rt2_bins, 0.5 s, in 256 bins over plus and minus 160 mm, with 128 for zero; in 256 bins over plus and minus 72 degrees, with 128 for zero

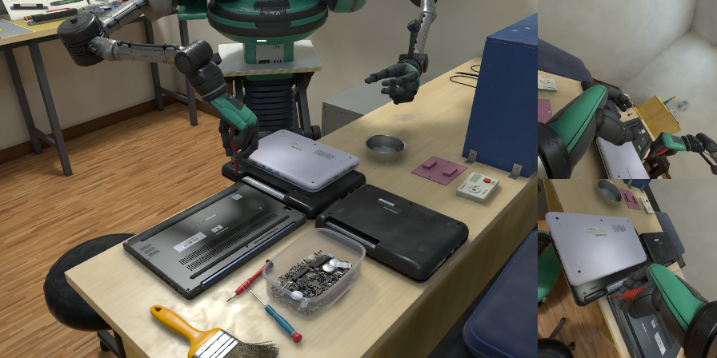R 435 -119 95, 1 -17 -99, 26 95 -16, 9, tips 16 33 124, 24 58 125, 6 56 124, -10 43 56, -22 42 51. L 363 211 207, 37 -93 -2, -93 -36 -3, 42, tips 15 -18 124, 23 -75 126, 6 -75 125, -10 -40 66, -21 -39 60. Base. Camera 1373 -137 584, -85 8 -51, 11 99 -2

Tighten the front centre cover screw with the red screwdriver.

0 127 129 127 127 128 200 253 128 128 128 128 128 128 128 128 128 128 128 128 128 128 128 128 128 128 128 128 128 143 128 128 128 128 128 128 128 128 128 128 128 128 128 128 128 128 128 128
